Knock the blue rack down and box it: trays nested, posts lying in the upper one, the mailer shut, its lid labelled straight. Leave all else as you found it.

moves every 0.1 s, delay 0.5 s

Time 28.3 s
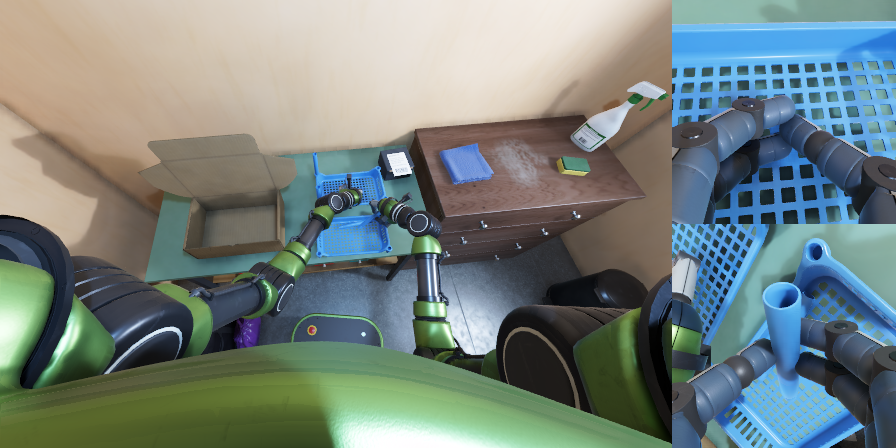C564 R533696354477591533560540431008t500488644i512513646m488513646e554654237 L512714398503566575600500496000t500506644i512498646m488498642e458649283

R495529499494505505500t500516493i500486494m500486494
R498515499t500506498i500495498m500495498
R499508499t500499500i500501500m500501500
Rt500498500i500502500m500502500
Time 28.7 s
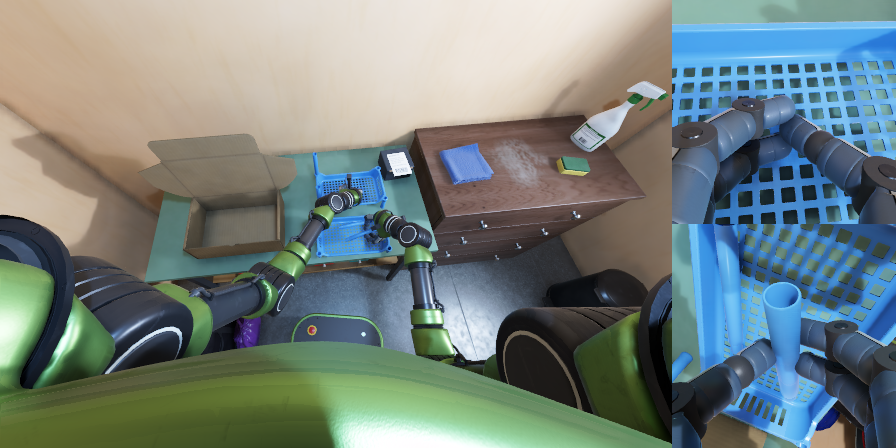C564 R526711345462591515534529411008t500488644i512513646m488513646e554654236 L512714398503566575600500496000t500506644i512498646m488498642e458649283

R500503500t500497500i500503500m500503500 Lm500495503
Rt500496500i500504500m500504500
Rt500493500i500506500m500505500
Ri500508501
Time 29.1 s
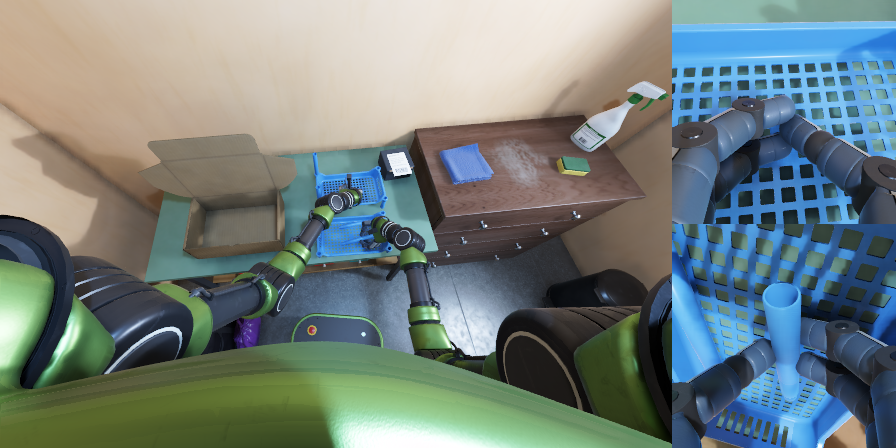C564 R525718345459590512529526408010t500487645i512514646m488514646e554654238 L512714397503566575600500496000t500506644i512498646m488498643e458649283

Ri500508501
Ri500509502
hold
Ri500509502 L499506496
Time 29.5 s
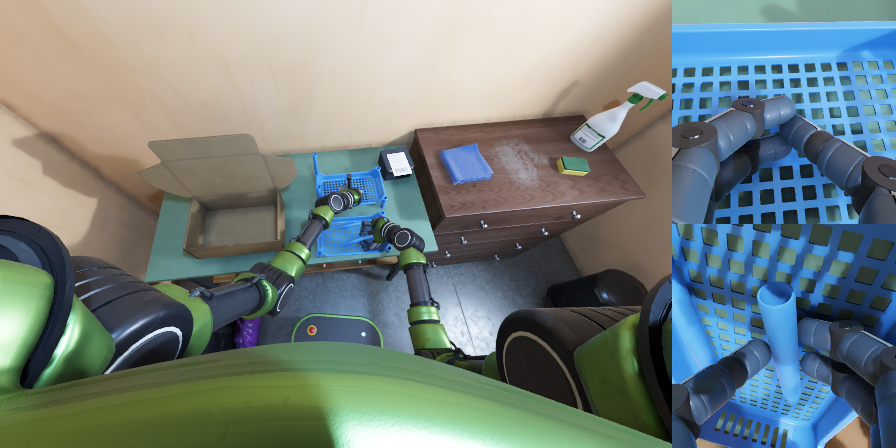C564 R525719345459590512529526408019t500482645i512516645m488518647e555654238 L512714398503566575600500496000t500506644i512498646m488498642e458649283

Ri500509503 L499501496
R500500499 L499490492
R500497499i500509503 L498476485
R504484498503497498500 L495462474t500502501i500499500m500494503
R511463498508492494500 L490455459t500512502i500488501m500487502
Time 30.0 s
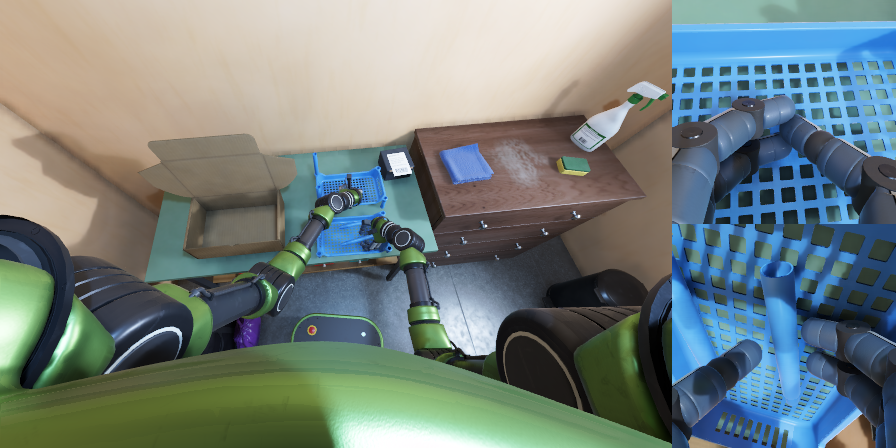C564 R525719345459590512529526408025t500478645i512519645m488521647e554654238 L512714398503566575600500496000t500506644i512498646m488498642e458649283

R515446501514486490500t500498501m500502500 L485454447t500521502i500478501m500479502
R516442506519480485500i500497499 L482454440t500524500i500481500m500479500
R509452514522475482500m500502500 L479455440502500500500t500516500i500483500
R500468523525471479500t500499500i500496499 L474459444503501500500t500507500
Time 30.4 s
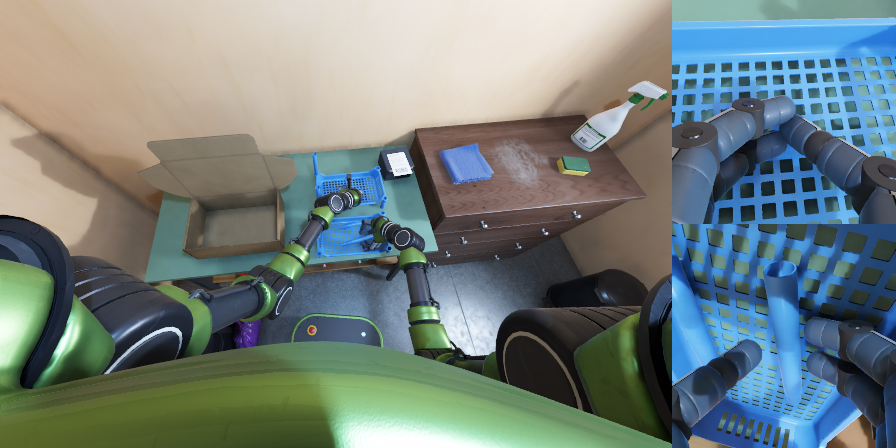C564 R525718345459590512529526408026t500478645i512522646m488521647e554654236 L512710394503567574600500496000t500506644i512498646m488494645e456651276

R491481529526469478500 L463466453507503499500m500498500
R486489533527468477500 L450475464512506499500
R484492534528467477500 L441484474516508498500t500499500
R483494533528467477500 L439490482518509498500
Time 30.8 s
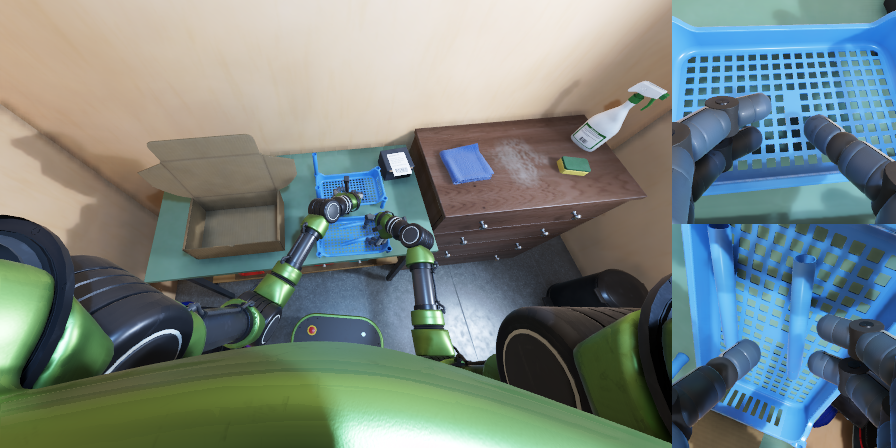C564 R529705346465592519543533416031t500477646i512527648m488522647e554654234 L508697381503567574600500496029t500525646i512481647m488476647e449654264

R483494533528467477500 L450493489516507498500
R484494534528467477500 L469495494511504499500t500499500m500501500
R484496535527467477500
R485499537526469479500
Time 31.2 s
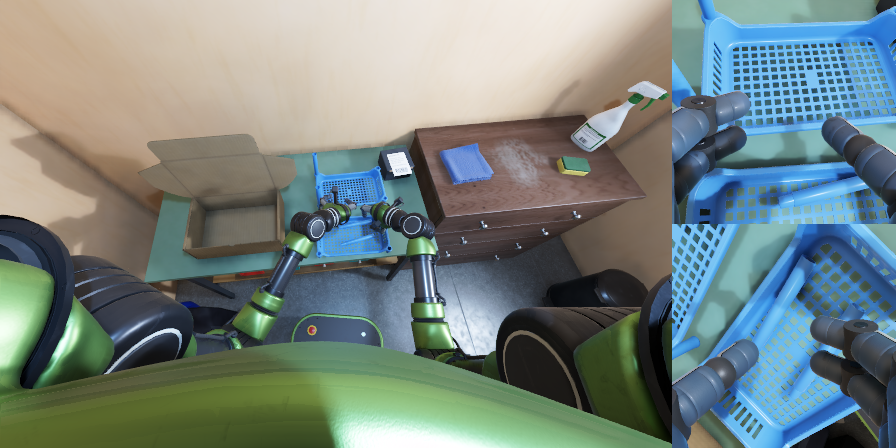C564 R527697356480590538579538451031t500476646i512524647m488523647e554654240 L495685364507561579600500492044t500532646i512471647m488470647e439653240

R484508542522474482500t500506500i500494500m500495500
R483521550515482488500
R483530553509489492500t500506500i500494500m500495500
R484535553t500506500i500494500m500495500
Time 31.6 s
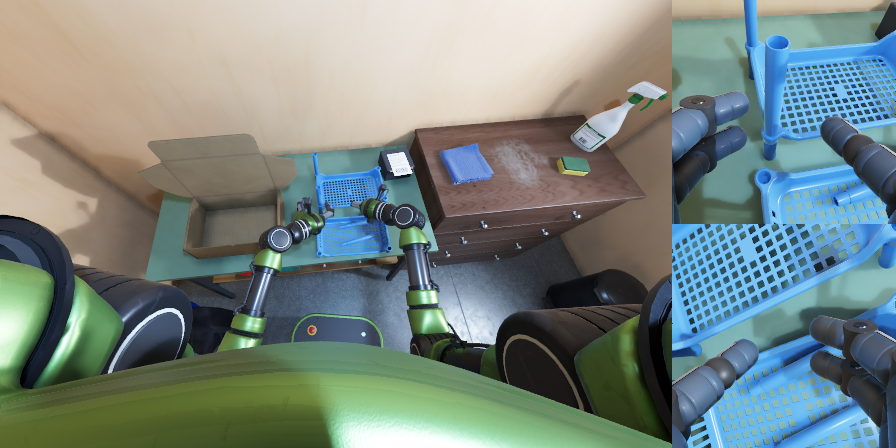C564 R523695366484581556596526489031t500476646i512524647m488523647e554654247 L482683361514549586599499484043t500531646i512471647m488470647e440652231

R488530542t500506500i500494500m500495500
R493519525t500506500i500494500m500495500
Rt500506500i500494500m500495500
Rt500506500i500494500m500495500
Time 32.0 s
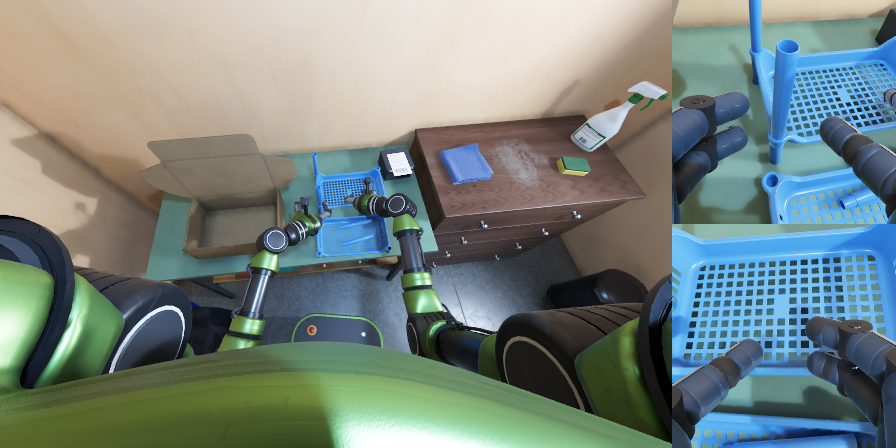C564 R518697380481569570597504523023t500480646i512520647m488520647e553654259 L480682361514547587599500484043t500530646i512471647m488471647e440651230

Rt500506500i500494500m500495500
Ri500494500m500495500
R500501500m500495500 L500501502
R499511502t500503499i500497499m500498499 L502508515
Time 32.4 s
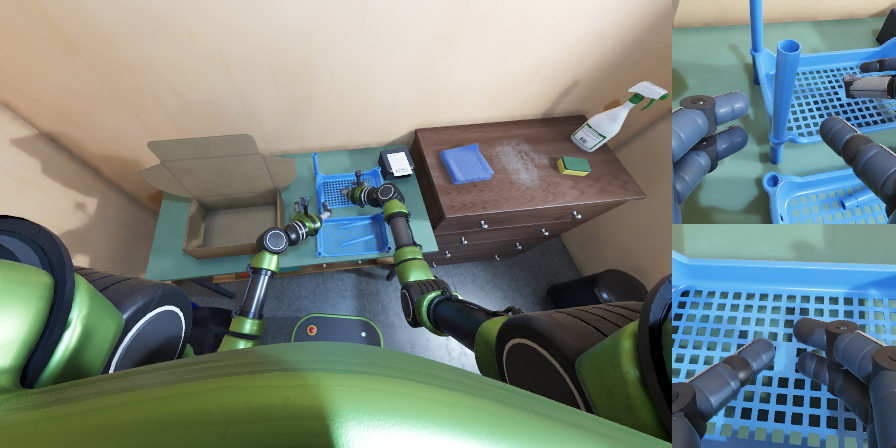C564 R513707394480567571596499527010t500487646i512513647m488514647e551649275 L481683360514547587599500484042t500530646i512471647m488471647e440651229

R498522503t500509496i500493496m500494497 L504515528t500495500i500505500m500504500
R499526503t500513494i500490495m500491496 L505518532t500494500m500505500
R499523501t500516491i500487493m500488494 L505515528t500494500i500506500m500505500
R500514500t500509495i500492496m500494497 L503509517t500494500i500506500m500505500
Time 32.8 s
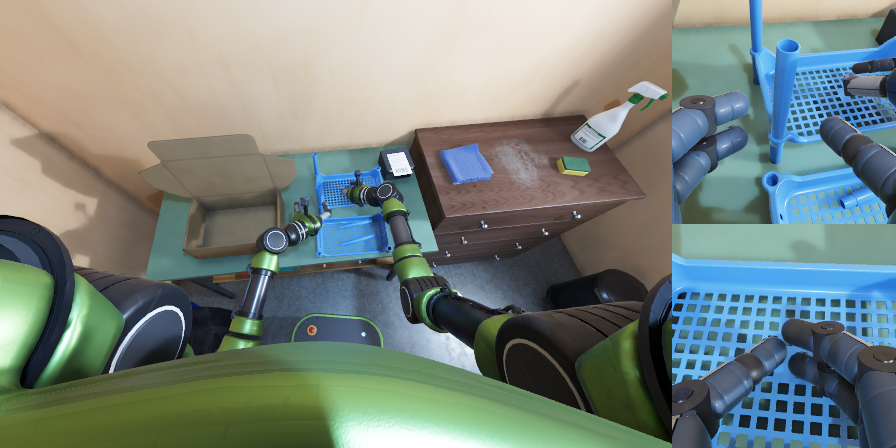C564 R513707395480567571596499527000t500494646i512506647m488508647e551649277 L480682361514547587599500484042t500530646i512471647m488471647e440651230

R500511497t500503498i500496498m500499500 L502505509t500494500i500506500m500505500
Rt500499500i500499500m500503502 Lt500494500i500506500m500505500
L500501503t500494500i500506500m500505500
L500501503t500494500i500506500m500505500
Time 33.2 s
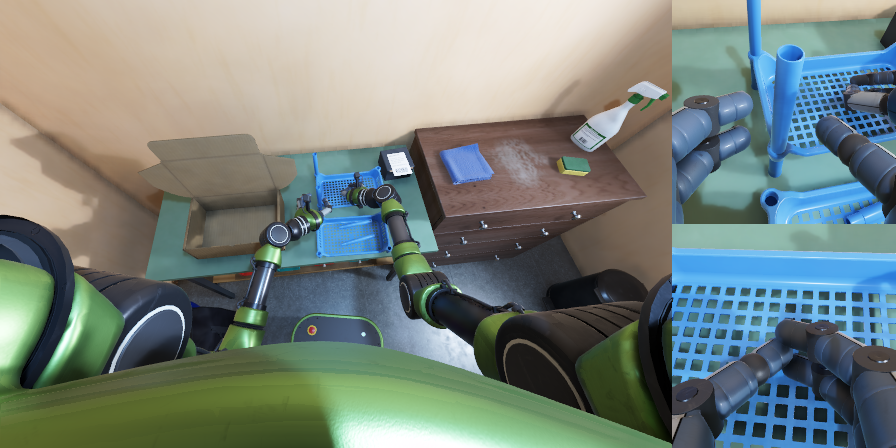C564 R513713396480567572596500527000t500498644i512504646m488504645e550648280 L482687369514547587599500484034t500526646i512475647m488474647e442653239

Lt500494500i500506500m500505500
Rm500503503 Lt500494500i500506500m500505500
Lt500499500i500501500m500505500
Lt500500499i500500499m500505500
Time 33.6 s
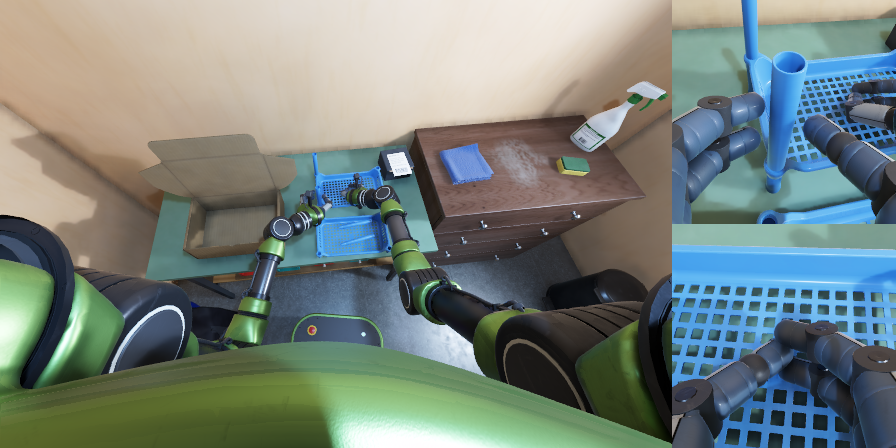C564 R513714398480566572596499527000t500496644i512504646m488503643e550647282 L482689373514547587599500484021t500519646i512482647m488480647e442654243

Rm500504503 Lm500505500
Rt500501499 Lt500492498i500507498m500503499
Lt500483493i500514495m500509495
L501497501t500477489i500518493m500515493
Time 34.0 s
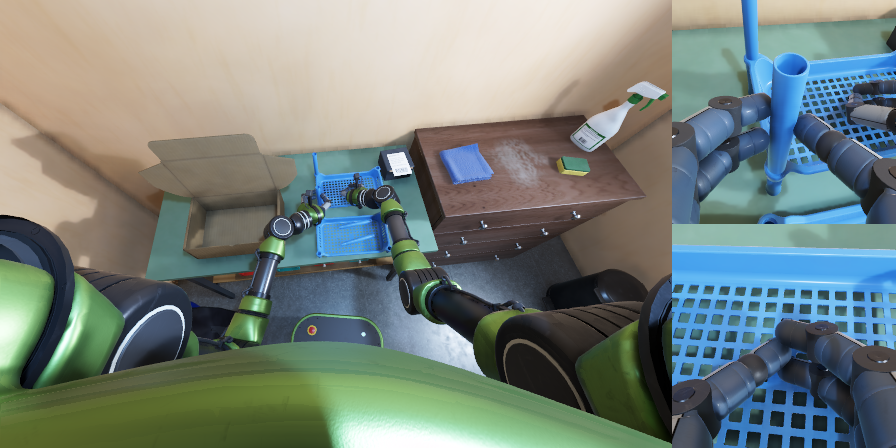C564 R513714398480566572596499527000t500496645i512504646m488502643e550647282 L482689373514547587599500484012t500514647i512485648m488486647e442654243

Rt500501500 L500492501i500518492m500515493
L500483501i500519492
L500473501t500477488i500521491m500516492
L502476496494497496500
L506487493485491490500m500516493
